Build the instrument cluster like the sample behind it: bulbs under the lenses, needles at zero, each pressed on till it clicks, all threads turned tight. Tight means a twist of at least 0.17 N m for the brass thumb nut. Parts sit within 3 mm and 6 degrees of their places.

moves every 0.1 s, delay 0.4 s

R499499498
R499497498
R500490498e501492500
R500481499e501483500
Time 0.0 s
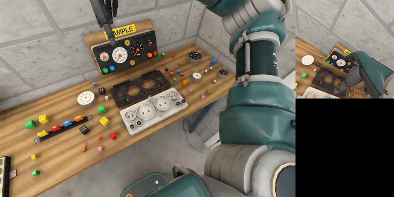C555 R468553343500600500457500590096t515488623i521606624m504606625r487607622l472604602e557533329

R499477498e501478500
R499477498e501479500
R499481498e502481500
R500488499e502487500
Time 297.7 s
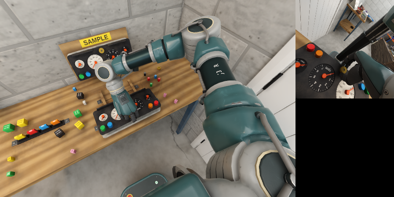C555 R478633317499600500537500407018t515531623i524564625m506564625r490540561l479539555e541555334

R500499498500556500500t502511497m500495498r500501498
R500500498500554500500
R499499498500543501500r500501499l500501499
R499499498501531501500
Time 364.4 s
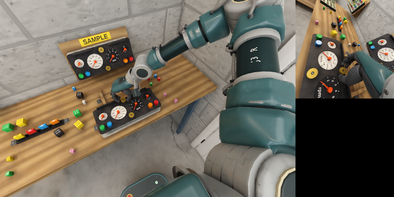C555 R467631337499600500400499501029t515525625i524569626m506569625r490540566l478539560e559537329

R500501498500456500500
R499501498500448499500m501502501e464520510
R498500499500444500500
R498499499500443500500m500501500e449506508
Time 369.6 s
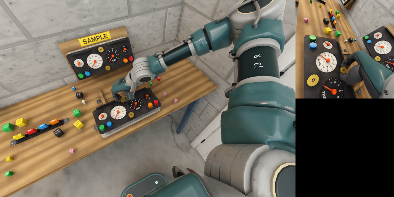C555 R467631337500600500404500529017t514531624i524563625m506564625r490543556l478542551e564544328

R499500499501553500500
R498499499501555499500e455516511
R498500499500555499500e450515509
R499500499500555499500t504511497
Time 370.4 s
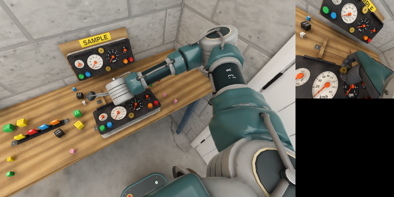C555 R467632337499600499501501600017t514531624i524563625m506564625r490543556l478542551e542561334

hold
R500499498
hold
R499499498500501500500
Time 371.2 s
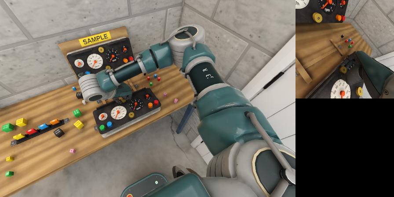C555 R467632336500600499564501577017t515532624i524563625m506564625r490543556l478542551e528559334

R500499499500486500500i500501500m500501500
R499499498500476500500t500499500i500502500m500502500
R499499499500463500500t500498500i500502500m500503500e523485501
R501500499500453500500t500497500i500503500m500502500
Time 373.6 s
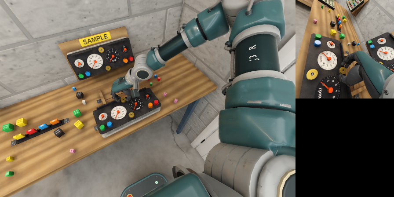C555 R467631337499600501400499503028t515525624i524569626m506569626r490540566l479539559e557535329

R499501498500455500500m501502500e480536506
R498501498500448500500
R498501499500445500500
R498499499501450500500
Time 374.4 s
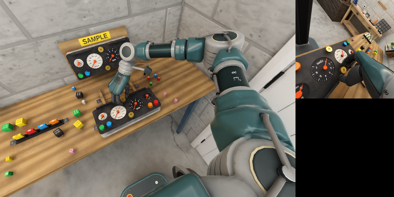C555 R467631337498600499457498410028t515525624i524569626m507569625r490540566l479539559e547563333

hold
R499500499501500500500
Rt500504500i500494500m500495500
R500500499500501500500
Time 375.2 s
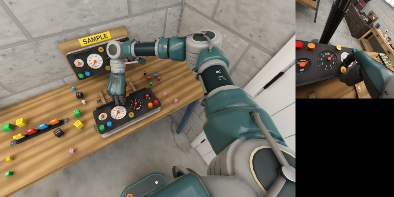C555 R467631337499600500487500401024t515527624i524566626m507566626r490540566l479539559e540562334

R501501499500505500500t502519493i498489496m499491495r500500497l500501498
R500500500501507500500t503526490i498486495m499487494l501500497
R500500499501516500500r500500497l501501497
R500500499500532500500t503523491r500500497l501501498e528498496
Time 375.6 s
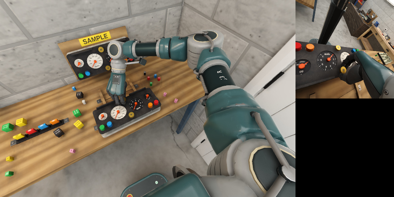C555 R467632337499600500483500402020t515529625i524564626m507564626r490540566l479539559e542562334

R500499499500546500500r500500497l500500498
R501500499501553500500r500500497l500500498e544492490
R501499498501552500500
R500499498500543501500t504523491i497486495r500501497l500501498e527484492
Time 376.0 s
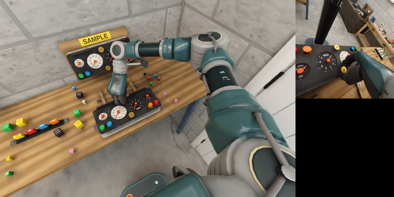C555 R467632337499600501463500407016t514532624i524562625m506562625r490540563l479540556e549562333

R500499499500536501500
R501499499500533500500
R501499498501531500500r499501498l500501498
R501499498501529499500e504491498
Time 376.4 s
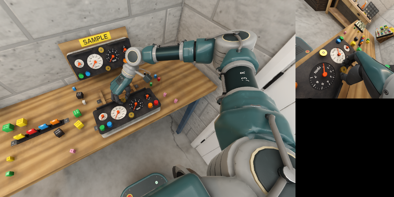C555 R467632337500600501410500456015t513532623i524562625m506563625r490540559l479540554e564558329

R501499497500527499500e509509497
R501499497500527500500r500502499
R500500497501533499500
R500500497501541499500e503552494
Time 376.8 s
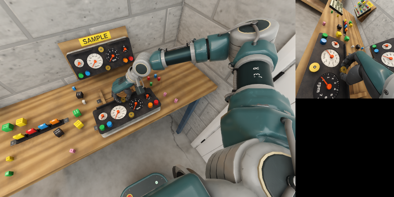C555 R468631337499600500400499502016t514532623i524562625m506563625r490542557l478541551e568551328

R500499497501547499500
R500499497501555499500t509523492m500486494
R499499497501554499500
R499499497501544500500
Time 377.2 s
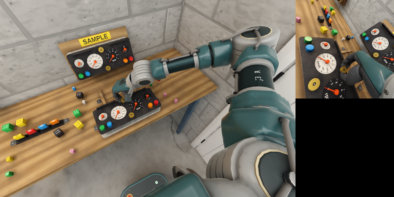C555 R467632336500600500411500546016t512532623i524562625m506564625r490543556l478542551e570563326

R500499497501531499500m498484493e470506507
R502499497501516498500
Rt507521492i498489497m498481492
Rt503520492i498489496m499478491
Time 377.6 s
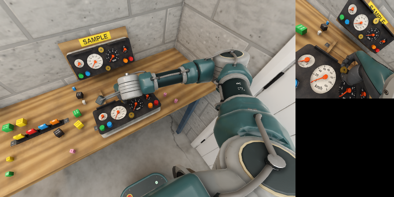C555 R467632336499600499466501594016t510533623i524561625m507566626r490543556l478542551e557576328

hold
R503499498t499513496i498492498m500486495
Rt499503499i499498499m501497499
R502499499500501499500t500499500i500501500m501501500
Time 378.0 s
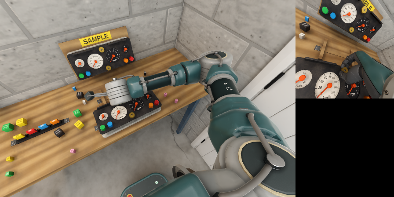C555 R467632336499600500485500599012t519536623i524559625m506567626r490543556l478542551e553576329

Rt500499500i499501500m500502500
R502500500t500498500i499501500m500502500
R502500501i499501499m500502499
R501500501t498494500i499505499m500503499r500499502l500499501
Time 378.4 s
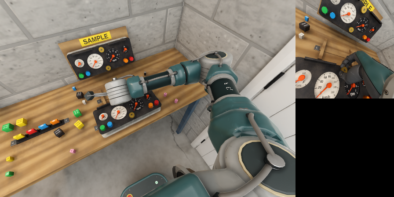C555 R467632336499600500485500599015t520534623i525561625m506568627r490543556l478542551e553576330

Rt496493500i499506499m500501499r500496504l501498505
Rt494492501i499506500m500498500r500499505l501498505
Rt497496501i500502501r500499503l501498504
Rt499499501r500501504l500500504
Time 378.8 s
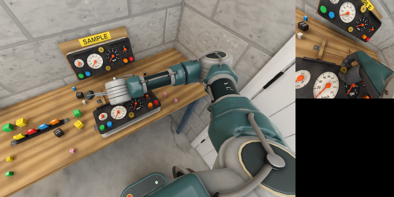C555 R467632337499600500486500599022t520531624i524564625m506571626r490543556l478541551e553576330

Rt500501500i500499500
Rt500502500i500498500m500498500r500499504l500500503
Rt500506500i500494500m500494500r500499503
R500499499500501500500
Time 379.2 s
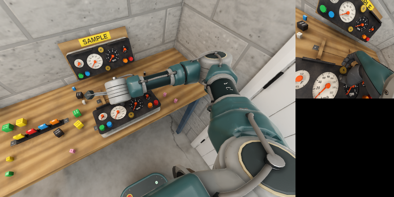C555 R467632337500600500486500599030t515524625i524569626m506569626r490541562l479539557e552576330

R500500499500502500500t500505500i500494500m500494500
R500500498500503500500t500501499m500498499
R500500498500503500500t501511497i499494498m500494497r500500499l501501499
R499500498500503500500t502521493i498490496m500489495r500500497l501500497
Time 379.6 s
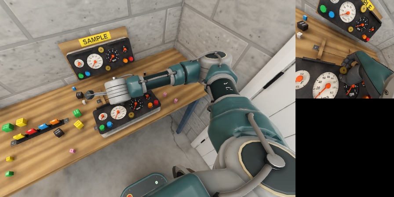C555 R467632337500600500486500599021t515529625i524564626m506565626r490540566l478539560e552576330

R500500498500503500500t502522493i498490496l501500497
R500500498500503500500t502518494i498492497m500490496r500500497
R499499498500510500500i498491497r500500497l501500497
R499499497500520500500t504520493i498490497m499488495
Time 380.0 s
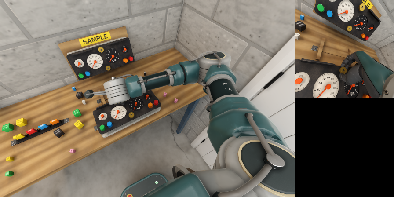C555 R467632337500600499491501600017t515531624i524562625m506564625r490540565l479539559e551577330

R499500497500532500500t504523492i498488496m499486494r500500497l500500498e470507502
R499500497500543499500t505524491m499484493l500500498e460495505
R499500496500541499500t505523491r500501497l500501498e463486506
R500499497500532499500m499482492l500501498e472486504
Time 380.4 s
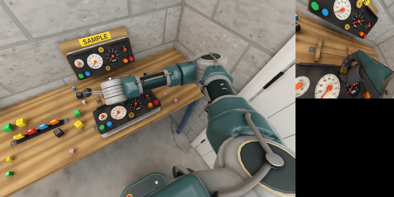C555 R466632336499600499507501600017t514532624i524562625m507565626r490540561l480539555e547579330

R500499497500519499500t509522492i497489496
R500499496500508499500t511522492r499501499l500501499e494496501
hold
Rt512522492r500501499l500501499
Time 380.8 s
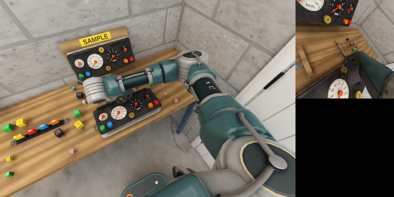C555 R466632336499600499559501581015t510533623i525561625m508566626r490541558l479540552e533575331

Rt508520492i497490496m497483492r500501499
R501499496t500509497i499496498m498492497
R501499496499500500500t496499500i501500500m501500500r500499501l500499501e500495501
Rt496498500i500501500m501501500r500499501e499495501
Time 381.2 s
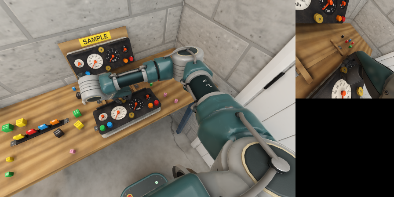C555 R466632336500600500564500577015t516534624i524561625m508566626r490542557l478541551e531574331

Rt497498500i500501500m501501500
Rt499497500i499501500m500501499
Rt500496500i499502500m500502499
Rt501495501i499504500m499502499r500500502l501499503
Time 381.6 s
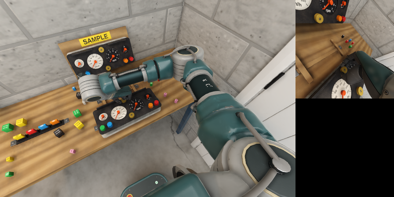C555 R466632336500600499564501577019t514532624i526563625m508569627r490541557l478540552e531573332

Rt501496500i498504499m499501499r500499506
Rt502497501m499499500
Rt501498500i499501500m499498500r500499503l500500502
R500500500i500499500m499498500r500500502
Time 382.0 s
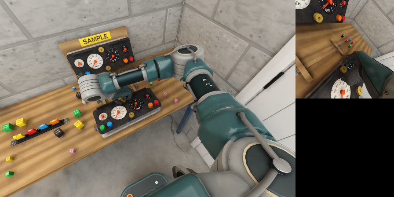C555 R466632336500600499564501577026t513528624i525568626m508571626r490541558l478540553e531573332

Rr500500502l500500502e499494501
Ri500499500r500500502e499490502
R500499500r500500502l500500502
Re500494501
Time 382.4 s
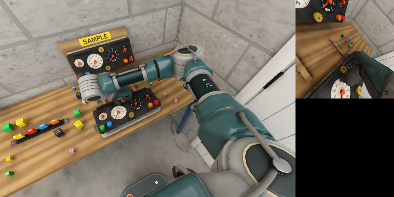C555 R466632336500600499564501577029t514525624i523570625m507570625r490540563l478539556e531573332

Rl501500502
hold
hold
R500500499500498500500
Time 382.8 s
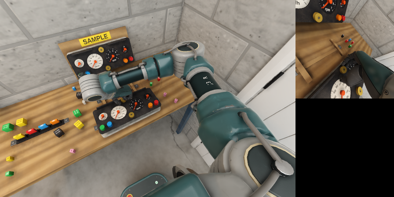C555 R467632337500600499564501577029t514525624i524569625m506569625r490540566l478539558e531569333

R500500499500495500500e502490502
R500500499500487500500e505482503
R499499499500476500500
R500499500500463501500e525484501
R501500499500454501500
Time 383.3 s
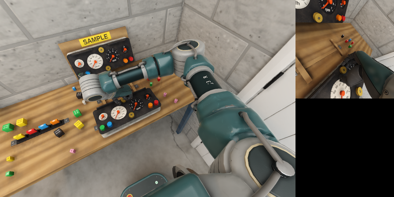C555 R467632337500600499562501578029t514525624i524569625m506568625r490540566l479539559e531567333

R501499498500459500500
R500498497500470500500
R498499498500484500500
R498499499500494500500
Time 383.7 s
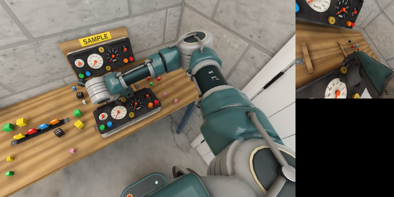C555 R467632337500600499524501597029t514525624i524569625m506569625r490540566l479539559e541560334

hold
hold
R501500498500501501500t501502500i500499500m500497500
R500500498500502500500t501507500i500493500m500495500
